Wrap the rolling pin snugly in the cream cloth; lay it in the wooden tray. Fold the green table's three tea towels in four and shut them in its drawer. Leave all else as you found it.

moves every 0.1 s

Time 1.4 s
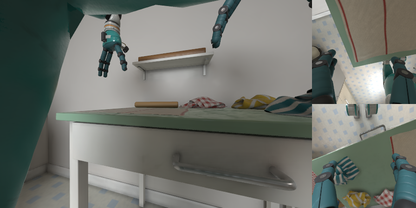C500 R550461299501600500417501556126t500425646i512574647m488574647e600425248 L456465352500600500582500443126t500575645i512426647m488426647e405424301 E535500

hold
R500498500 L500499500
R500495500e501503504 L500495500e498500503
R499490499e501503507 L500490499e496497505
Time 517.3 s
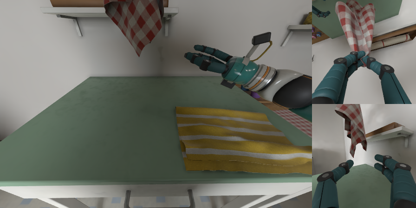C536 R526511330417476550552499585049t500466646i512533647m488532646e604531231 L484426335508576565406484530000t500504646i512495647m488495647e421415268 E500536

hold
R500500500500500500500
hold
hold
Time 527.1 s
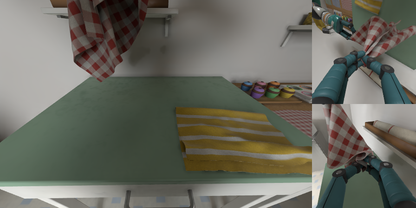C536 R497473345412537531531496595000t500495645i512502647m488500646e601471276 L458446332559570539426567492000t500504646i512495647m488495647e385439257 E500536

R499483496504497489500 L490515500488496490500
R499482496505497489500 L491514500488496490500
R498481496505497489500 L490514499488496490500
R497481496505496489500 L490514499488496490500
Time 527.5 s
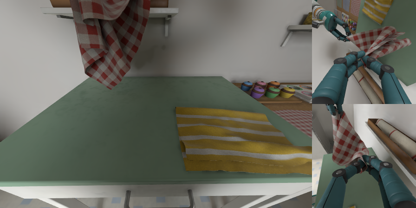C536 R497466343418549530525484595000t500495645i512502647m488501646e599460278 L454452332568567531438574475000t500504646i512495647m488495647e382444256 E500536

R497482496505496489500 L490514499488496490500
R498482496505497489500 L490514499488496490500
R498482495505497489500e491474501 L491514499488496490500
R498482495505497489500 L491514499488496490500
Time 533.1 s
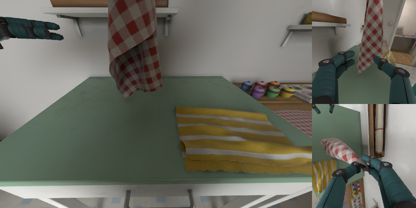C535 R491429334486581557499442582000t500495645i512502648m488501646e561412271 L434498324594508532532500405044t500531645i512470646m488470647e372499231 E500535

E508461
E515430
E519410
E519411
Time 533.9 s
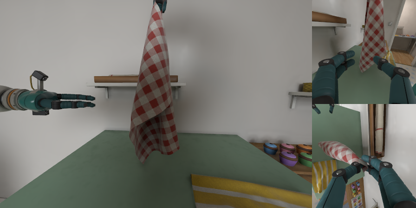C509 R502440332491581558508442581000t500495645i512502648m488501646e565424262 L444509328597508522522500403044t500531645i512470646m488470647e373510242 E506509

hold
hold
hold
hold
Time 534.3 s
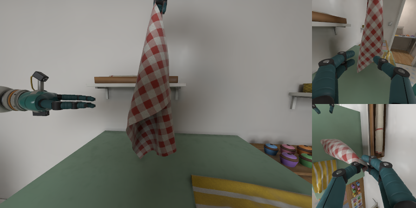C509 R502440332491581558508442581000t500495645i512502648m488501646e565424262 L444509328597508522522500403044t500531645i512470646m488470647e373510242 E506509

hold
hold
hold
hold
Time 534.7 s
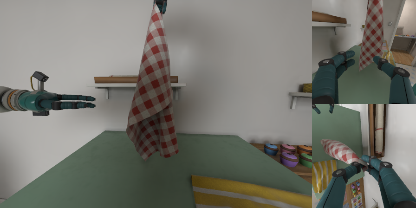C509 R502440332491581558508442581000t500495645i512502648m488501646e565424262 L444509328597508522522500403044t500531645i512470646m488470647e373510242 E506509

hold
hold
hold
hold
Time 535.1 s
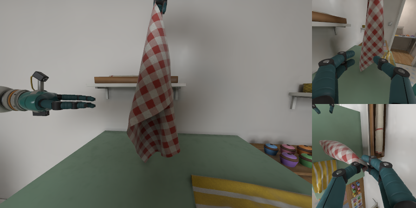C509 R502440332491581558508442581000t500495645i512502648m488501646e565424262 L444509328597508522522500403044t500531645i512470646m488470647e373510242 E506509

hold
hold
hold
hold
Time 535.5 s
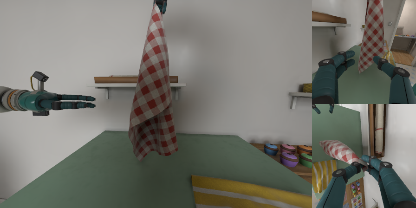C509 R502440332491581558508442581000t500495645i512502648m488501646e565424262 L444509328597508522522500403044t500531645i512470646m488470647e373510242 E506509

hold
hold
hold
hold
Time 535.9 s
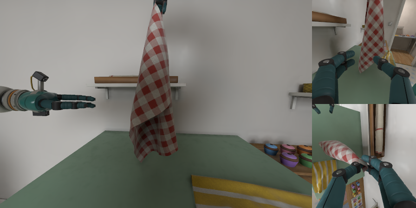C509 R502440332491581558508442581000t500495645i512502648m488501646e565424262 L444509328597508522522500403044t500531645i512470646m488470647e373510242 E506509

hold
hold
hold
hold
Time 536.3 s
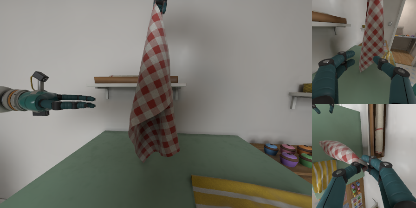C509 R502440332491581558508442581000t500495645i512502648m488501646e565424262 L444509328597508522522500403044t500531645i512470646m488470647e373510242 E506509

hold
hold
hold
hold
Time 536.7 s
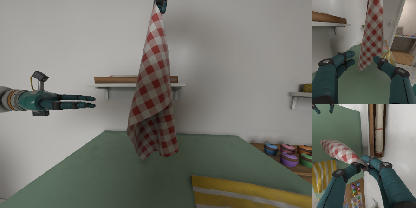C509 R502440332491581558508442581000t500495645i512502648m488501646e565424262 L444509328597508522522500403044t500531645i512470646m488470647e373510242 E506509

hold
hold
hold
hold
hold
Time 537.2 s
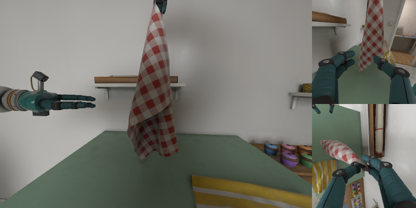C509 R502440332491581558508442581000t500495645i512502648m488501646e565424262 L444509328597508522522500403044t500531645i512470646m488470647e373510242 E506509

hold
hold
hold
hold
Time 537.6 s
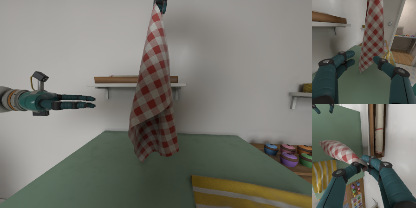C509 R502440332491581558508442581000t500495645i512502648m488501646e565424262 L444509328597508522522500403044t500531645i512470646m488470647e373510242 E506509

hold
hold
hold
hold
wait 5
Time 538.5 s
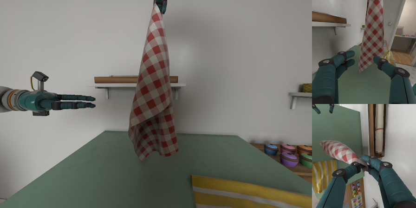C509 R502440332491581558508442581000t500495645i512502648m488501646e565424262 L444509328597508522522500403044t500531645i512470646m488470647e373510242 E506509

R506499500500499494500 L505500498500499500500
R511499501501499489500 L510499496500498500500e501507496
R513499501501499487500 L511499496501498500500e502509495
R514499501501499487500 L511499497501498499500e502508496
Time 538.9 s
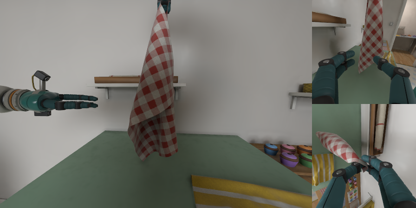C509 R506440333501581559499441581000t500495645i512502648m488501646e563423262 L448509327597508524524501403044t500531645i512470646m488470647e373512241 E506509

R514498501501499487500 L512498497500497499500e501505496
R514500501500499487500 L512499497
R513498501501499487500 L512498496500498500500
R513500501501499487500t500522487 L512500496500498500500
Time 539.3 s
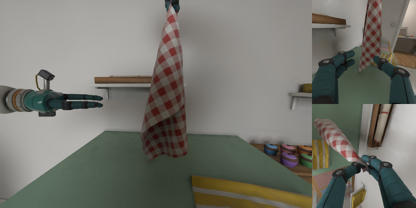C509 R513440333516578560486442580000t500495645i512502648m488501646e562421260 L453509326596508528528500404044t500531645i512470646m488470647e373514240 E506509

R513499501501499487500 L511499496500497500500
R514499501500499487500 L512499497
R513500501500499487500 L512499497500498500500
R513500501501499487500 L512499497500498499500
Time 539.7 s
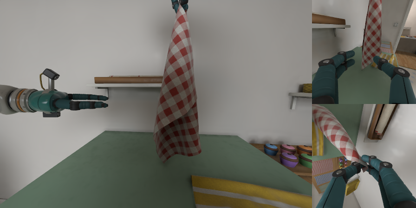C509 R519439334530573561473445579000t500495645i512502648m488501646e561420260 L458509324595508531531500405044t500531645i512470646m488470647e373514239 E506509

R513499501501499487500 L511499497501497499500
R514499500501499488500e502495496 L511499497
R514499500501499488500e502495496 L512499496500498500500
R514500501500499487500e500497498 L512498496500497500500
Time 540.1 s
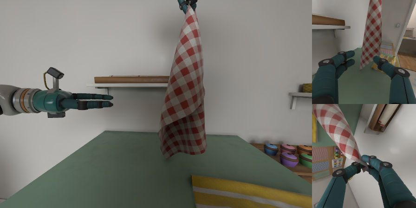C509 R525439334542565563462450578000t500495645i512502648m488501646e562419258 L464508323594507534534500406044t500531645i512470646m488470647e373514239 E506509

R514499501500499487500 L512498497
R514500501501499487500 L512499497500498500500
R513500501501499487500 L512498497500498500500
R513500501501499487500 L511498496500498499500
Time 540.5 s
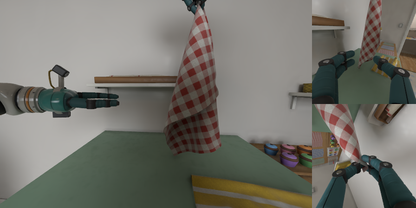C509 R531438335552556564453456576000t500495645i512502648m488501646e563418258 L468507322593507537537501407044t500531645i512470646m488470647e373513239 E506509

R514500501500499488500 L511499496500497499500
R514500501500499488500 L512499496
R514500501501499487500 L512499497500498500500
R514500501501499487500 L512499497500497500500
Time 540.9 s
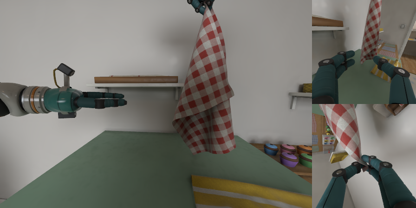C509 R538438336561543566443467575000t500495645i512502648m488501646e565417257 L474507320591506541541500409044t500531645i512470646m488470647e372511241 E506509

R514500501501499487500 L511499496
R514499501501499487500 L511499496501498500500
R514499501501499487500 L512498497501498500500
R514500501500499487500e505497496 L512498497500498500500
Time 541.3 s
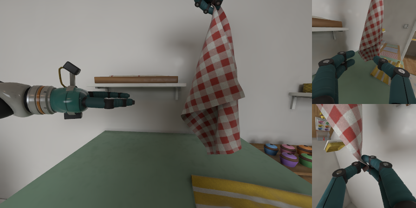C509 R543437336567531568437476574000t500496645i512502648m488501646e568417256 L478507319590506544544501410044t500531645i512470646m488470647e372507243 E506509

R515501502500499488500e505497496 L512499496500498499500
R514500501501499488500e505497496 L512499496500498499500
R514500501501499487500 L513499496500498500500
R514500501500499487500 L512499497500498500500
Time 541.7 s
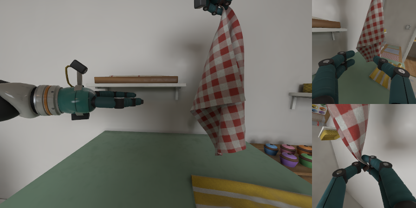C509 R551437337571515569432489572000t500496644i512502648m488500646e570416255 L485506317588505547547500412044t500531645i512470646m488470647e372499249 E506509

R515500501500499487500 L512498496500498500500
R514500501501499488500 L510499496500498500500
R508499500501499493500 L505499498
L501500500500499500500
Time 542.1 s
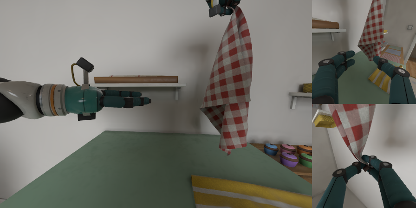C509 R556437337571503570430500571000t500497644i512502648m488500646e573416254 L489506316587505549550500413044t500531645i512470646m488470647e373490254 E506509

R499500500 L500500500
hold
hold
hold
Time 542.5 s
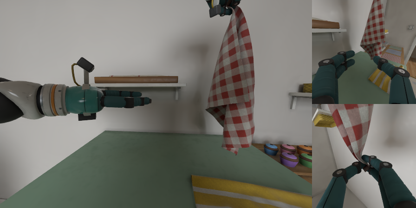C509 R556437337571503570430500571000t500497644i512502648m488500646e573416254 L489506316586505550550500413044t500531645i512470646m488470647e373489254 E506509

hold
hold
R500500501
hold
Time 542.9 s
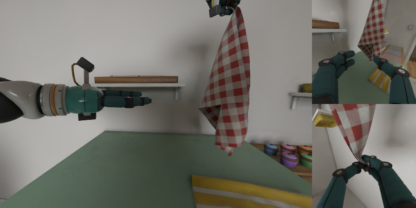C509 R556437337571503570430500571000t500497644i512502648m488500646e573416254 L489506316587505550550500413044t500531645i512470646m488470647e373489254 E506509

hold
hold
E498500
E481500
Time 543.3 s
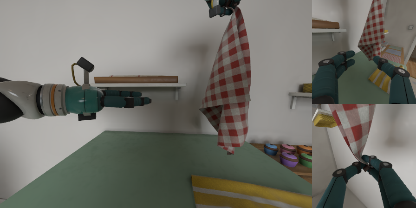C509 R556437338571503571429500571000t500497644i512502648m488500646e573416254 L489506316586505550550500413044t500531645i512470646m488470647e373489254 E506509

E452500
E422500
E405500
E410500
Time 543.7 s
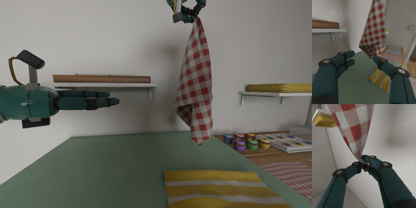C509 R523437348549503587413500549000t500497644i512502648m488500646e563416273 L464506310570505572572500430044t500531645i512470646m488470647e370489218 E490509

E436500
hold
hold
hold
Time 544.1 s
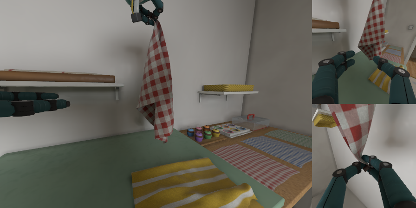C509 R496437350529503596404500529000t500497644i512502648m488500646e551416285 L447506300552505585585500447044t500531645i512470646m488470647e375489190 E477509

hold
hold
hold
hold
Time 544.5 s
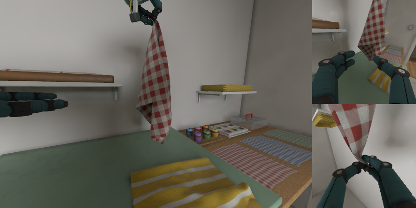C509 R495437350529503596404500529000t500497644i512502648m488500646e550416285 L446506299552505585585500448044t500531645i512470646m488470647e375489190 E477509

hold
hold
hold
hold
